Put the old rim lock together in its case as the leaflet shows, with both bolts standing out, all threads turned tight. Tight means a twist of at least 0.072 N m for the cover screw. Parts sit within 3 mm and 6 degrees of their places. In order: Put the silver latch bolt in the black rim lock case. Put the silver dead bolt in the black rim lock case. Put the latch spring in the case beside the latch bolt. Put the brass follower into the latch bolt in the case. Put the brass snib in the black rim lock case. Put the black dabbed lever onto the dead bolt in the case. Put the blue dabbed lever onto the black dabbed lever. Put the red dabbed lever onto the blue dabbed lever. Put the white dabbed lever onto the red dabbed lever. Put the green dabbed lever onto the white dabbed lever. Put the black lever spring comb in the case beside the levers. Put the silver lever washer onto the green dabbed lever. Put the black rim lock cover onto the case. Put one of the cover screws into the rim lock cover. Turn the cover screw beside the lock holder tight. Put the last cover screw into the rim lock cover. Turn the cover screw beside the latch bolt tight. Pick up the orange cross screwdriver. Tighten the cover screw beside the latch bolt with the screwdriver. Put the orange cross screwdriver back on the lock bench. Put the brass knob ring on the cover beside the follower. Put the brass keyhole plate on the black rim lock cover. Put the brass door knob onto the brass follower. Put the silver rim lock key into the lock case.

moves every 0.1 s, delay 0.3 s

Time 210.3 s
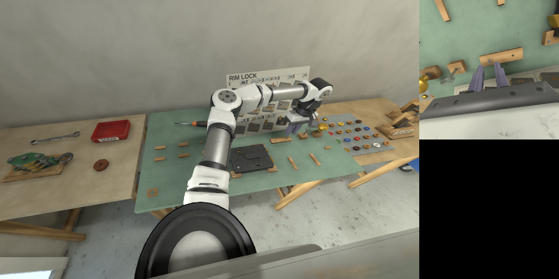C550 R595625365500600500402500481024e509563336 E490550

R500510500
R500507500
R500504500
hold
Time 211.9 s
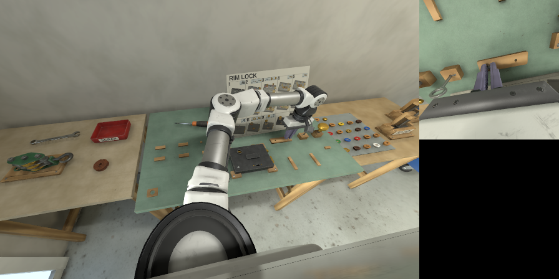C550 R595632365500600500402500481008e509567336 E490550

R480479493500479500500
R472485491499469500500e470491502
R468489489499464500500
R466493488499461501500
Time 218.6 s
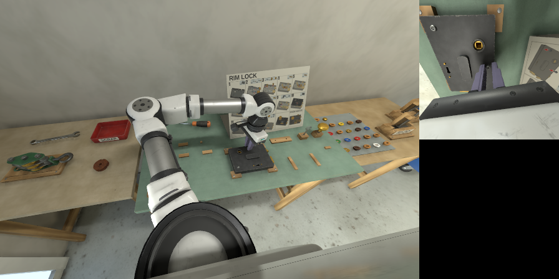C550 R542628346501600500456500590014e453564326 E490550

R500500499499437500500
R500499500500437500500e501496500
R500499500500437500500
R500500500500438500500
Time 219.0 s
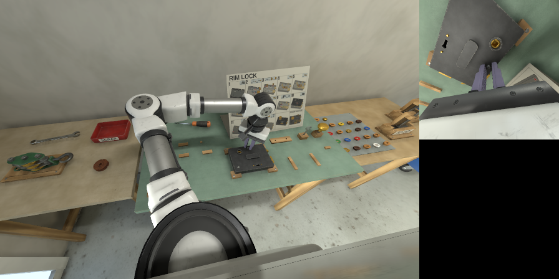C550 R542628346500600500405500531014e454561326 E490550

R500500500499438500500
R500500500500437500500
R500500500500437499500
R500500499500437499500
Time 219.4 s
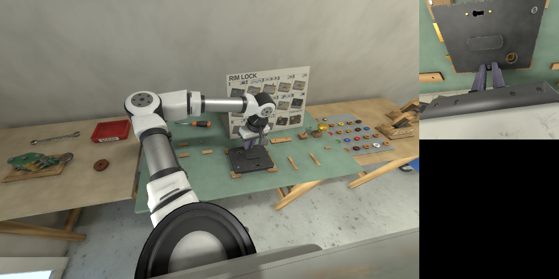C550 R542628346499600500415499448014e454559326 E490550

R500500500500437500500
R500500500499437500500
R500500500499437500500
R500500500500437499500
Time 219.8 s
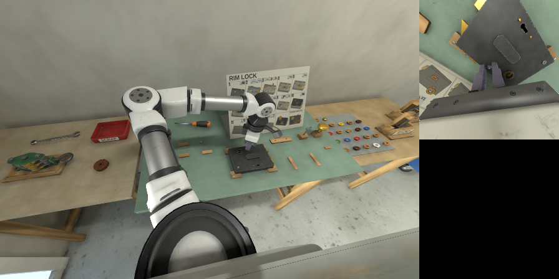C550 R542628346499600500496500400014e455555325 E490550

R501500500500438500500
R500500500500438500500
R500500500500437500500
R500500500500437500500e501492498
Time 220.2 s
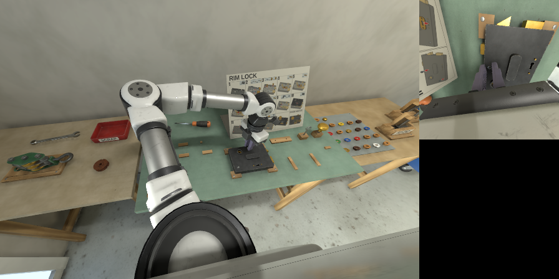C550 R542628346500600499566499425014e456550324 E490550

R500500499499437500500e498502500
R500500500499437499500
R500500500500437500500e500497499
R500499500500437500500e499504501
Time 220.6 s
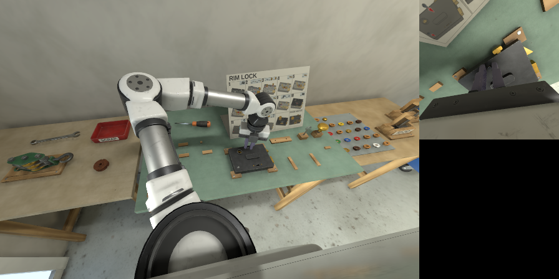C550 R542628346500600499600500502014e457547324 E490550

R501500500500438500500
R500500500499437500500
R500500500500450500486e503491498
R500500500500473500500
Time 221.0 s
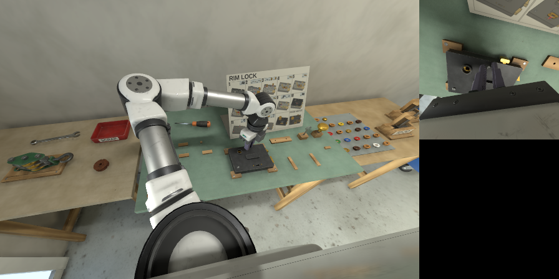C550 R542628346501600500563500577014e456547324 E490550

R500500500
hold
hold
hold
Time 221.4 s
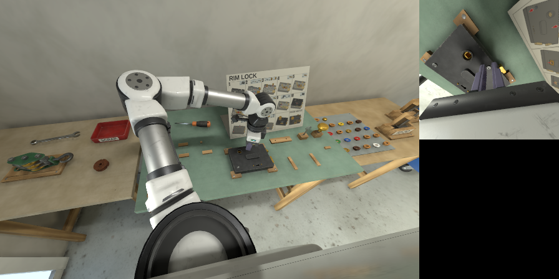C550 R542628346501600500523500597010e457545323 E490550

R500500501500513500500
R500500501500536500500
R500500501501555500500
R500500501501562500500
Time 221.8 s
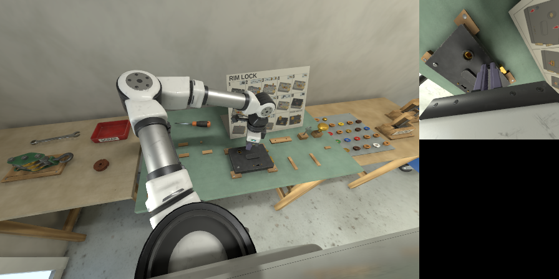C550 R541628346500600499528501596007e457545324 E490550

R500500501501563500500
R500500501500562500500
R500500501500562500500
R500500501501563500500
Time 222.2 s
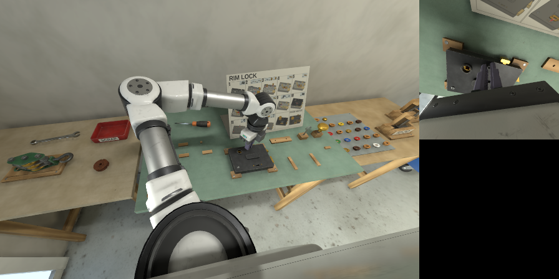C550 R542628346500600499593500537007e456550325 E490550

R500500501501563499500
R499500501501563499500
R499500501500563500500
R499500501500563500500
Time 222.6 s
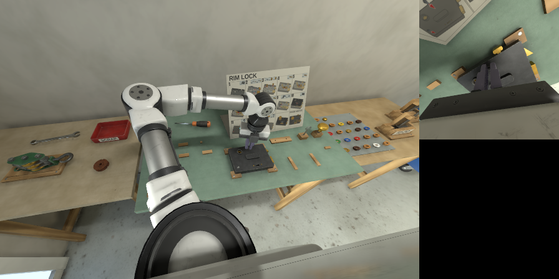C550 R542628346500600499593500463007e455555325 E490550

R499500501501562500500
R499500501501562500500e498511501
R499500501501563500500
R499500501501563501500
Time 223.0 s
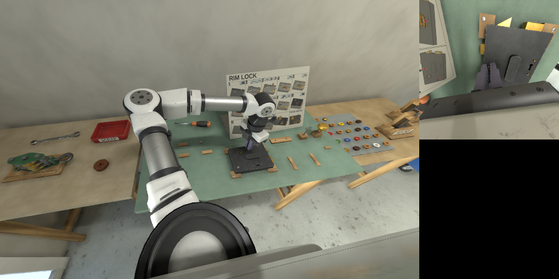C550 R542628346500600499521499402007e454558326 E490550

R499500501501563501500
R499500501501562501500
R499500501500562500500
R499500502500563500500
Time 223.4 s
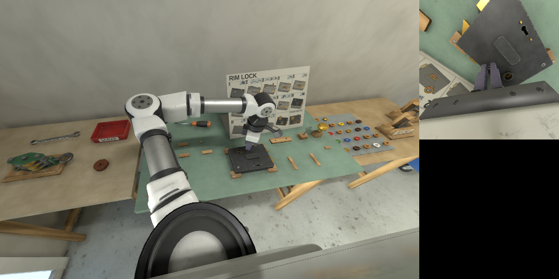C550 R542628346500600500448500415008e454562326 E490550

R499500502501563500500
R499500502501563500500
R499500502501563500500
R499500502501563500500
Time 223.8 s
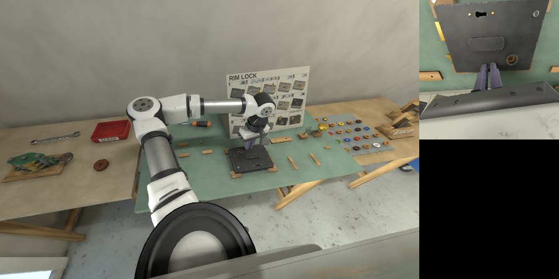C550 R542628346500600499401500485008e453565327 E490550

R499500502501562500500
R499500502501562500500
R499500502501550500500
R499500502501527500500
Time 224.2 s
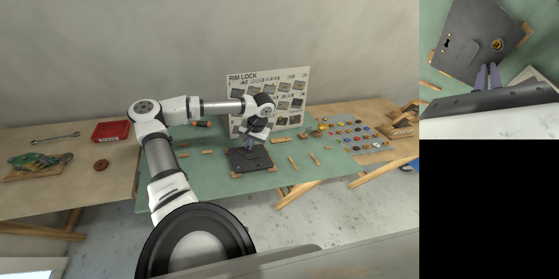C550 R542628346501600499425501566008e453567327 E490550

hold
hold
hold
R499500502501499500510
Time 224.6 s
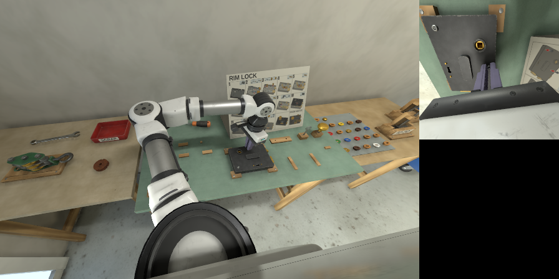C550 R542628346501600499461501592008e453568327 E490550

R499500502501499500506
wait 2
R500500500
hold
R500500499500487500500e500501500
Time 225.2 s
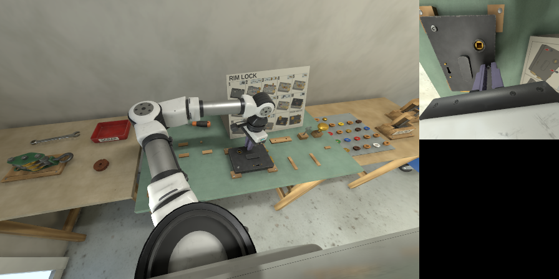C550 R542628346501600499461501592018e453567326 E490550

R500500500500465500500
R500500500500446500500
R500500500500439500500
R500500499499437500500
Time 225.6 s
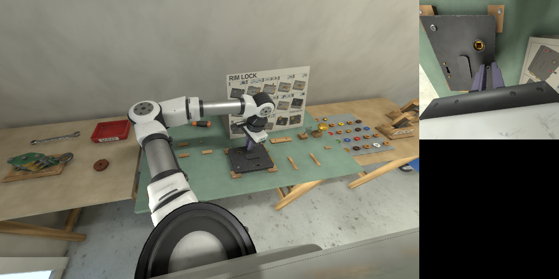C550 R542628346501600500451501587014e453567326 E490550

R500500500499437500500e500497500
R500500500499437500500
R500500500500437500500
R500500500500437500500
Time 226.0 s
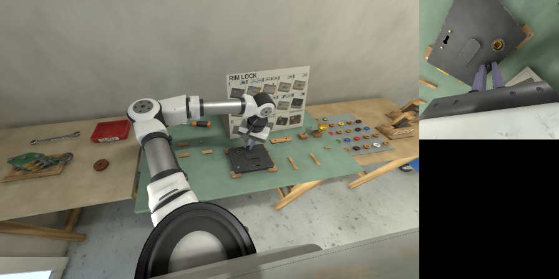C550 R541628346500600500402500521014e453565326 E490550

R500500500500437500500
R500500500500437500500
R500500500500437500500e501496500
R500500500500438499500
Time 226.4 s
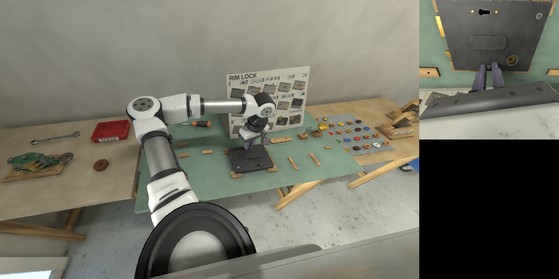C550 R542628346500600500421500439014e454562326 E490550

R500500500500438499500
R500500500499437499500
R501499500499437500500
R500500500500437500500
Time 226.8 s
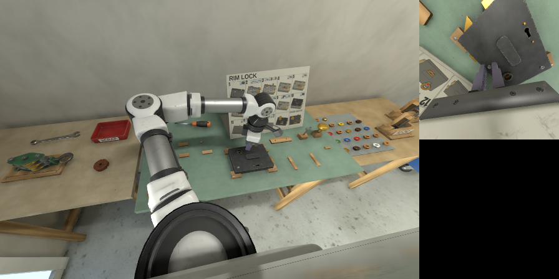C550 R541628346500600500495500400014e454560326 E490550

R500500500500437500500
R500500500500437500500
R500500500500437500500
R500500500499437500500
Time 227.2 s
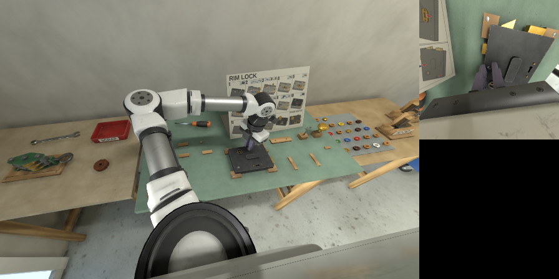C550 R541628346500600499573500432014e454556325 E490550

R500500499499437499500
R500500500500438500500e501491498
R500500500500438500500
R501500500500437500500
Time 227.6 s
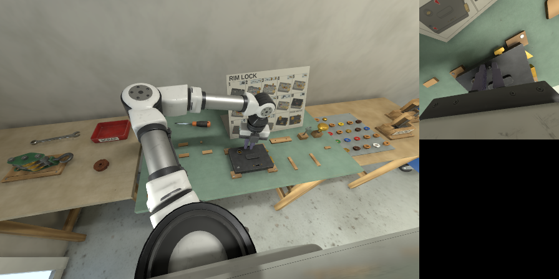C550 R541628346500600499599500512014e455552325 E490550

R500500500500437500500
R500500500500450500486
R500500500499473500500
hold
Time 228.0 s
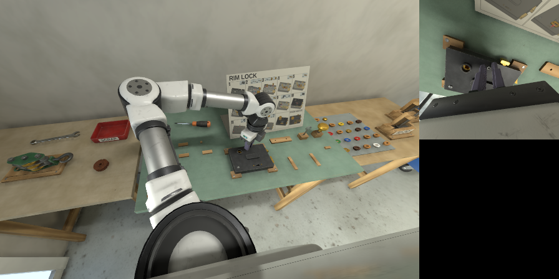C550 R542628346501600500555500584014e456547324 E490550

hold
hold
hold
R500500501501513500500
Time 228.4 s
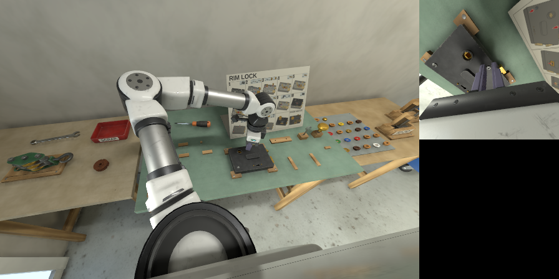C550 R541628346500600499523501597008e457545324 E490550

R500500501501536500500
R500500501501555500500
R500500501500562500500
R500500501500563500500
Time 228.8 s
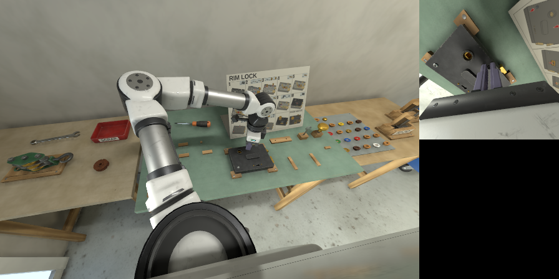C550 R541628346500600499534501594007e457547324 E490550

R500500501501563499500
R500500501501563499500e496515502
R500500501501563500500
R500500501500563500500
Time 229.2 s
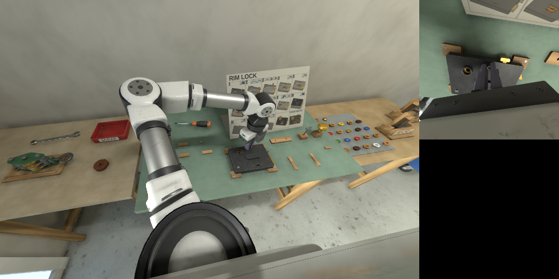C550 R542628346500600499593501537007e455552325 E490550

R500500501500563500500
R499500501501562500500
R499500501501562500500
R499500501501563500500
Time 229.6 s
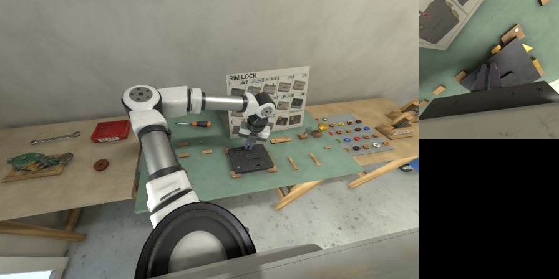C550 R542628346500600499582499443007e454557326 E490550

R499500501501563500500
R499500501501563500500
R499500501501562500500
R499500501501563501500
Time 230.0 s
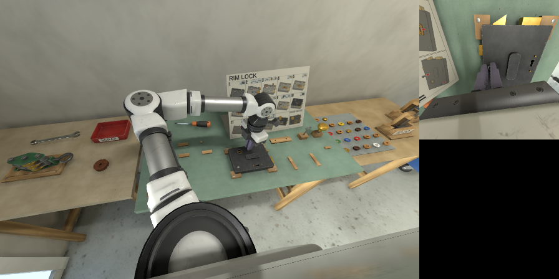C550 R542628346500600499520499402007e454560326 E490550

R499500501501563501500e499509501
R499500502501563501500
R499500502500562500500
R499500502501562500500
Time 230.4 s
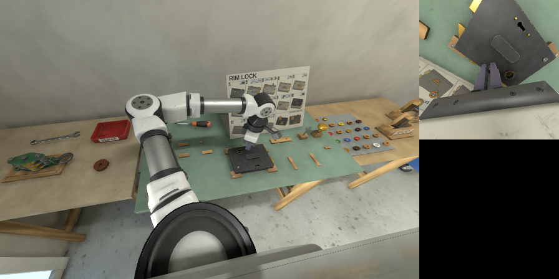C550 R542628345500600499438500421007e454563326 E490550

R499500502501563500500
R499500502501563500500
R499500502501563500500
R499500502501562500500
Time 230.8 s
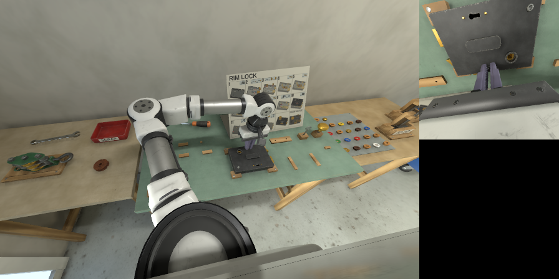C550 R542628345500600499400500496007e453566327 E490550

R499500502502562500500
R499500502501550500500
R499500502501527500500
hold
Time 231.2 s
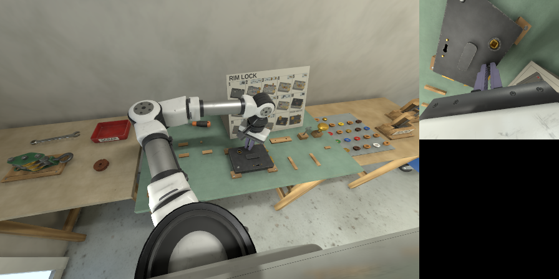C550 R542628345501600499432501574007e453568327 E490550

hold
hold
R499500502501500501510
R499500502501500501506
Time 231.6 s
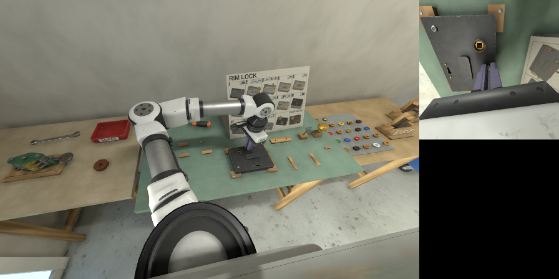C550 R542628346501600499462501592007e453568327 E490550

R499500502501499500500
hold
hold
hold
R500500500500487500500
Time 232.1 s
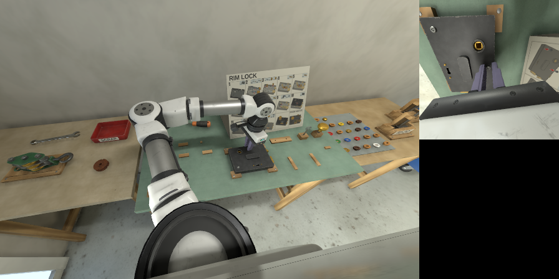C550 R541628346501600500462500592014e453568326 E490550

R500500500500464500500
R500500500499446500500e500498500
R501500500499439500500
R500500500499437500500
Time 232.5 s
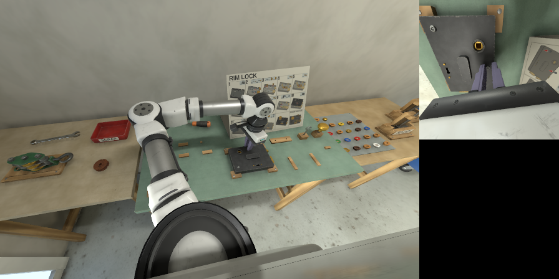C550 R541628346501600500451500587014e453567326 E490550

R500500500500437500500
R500499499500437500500
R500500499500437500500e501497500
R500500500499437500500
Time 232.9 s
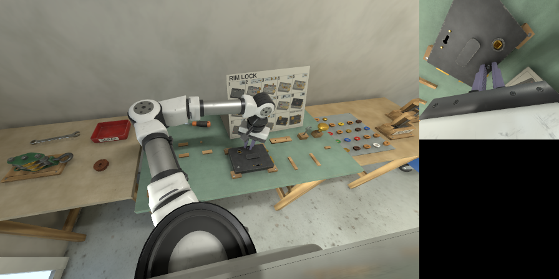C550 R541628346500600500402500522013e453565326 E490550

R500500500499437500500
R500499500500438500500
R500500500500438500500
R500500500500437500500
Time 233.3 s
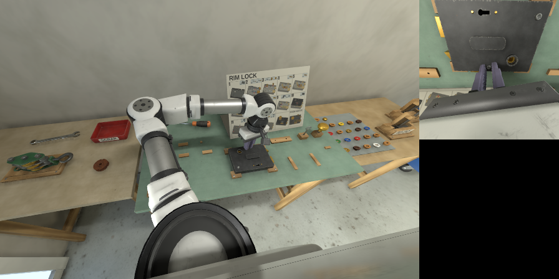C550 R541628346500600499420499439013e454563326 E490550

R500500500500437499500
R501500500500437499500
R500500500500437500500e499495499
R500500500499437500500
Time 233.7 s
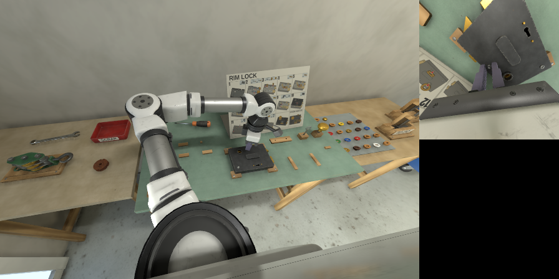C550 R541628346499600499495499400013e454560326 E490550

R500500500499437500500
R500500500500437500500
R500500500500437500500
R500500500500438500500
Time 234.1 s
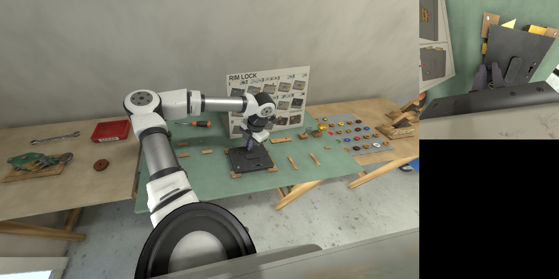C550 R542628346500600499573499432013e454557326 E490550

R500500500500438500500
R501500500500437500500
R501500500500437500500e502492499
R500500500499437499500
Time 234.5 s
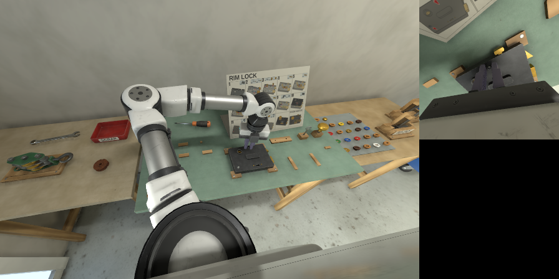C550 R541628346500600499599500511013e455552325 E490550

R500500500499437499500
R500500500500450500487
R500500500500474501500
R500500499500492500500
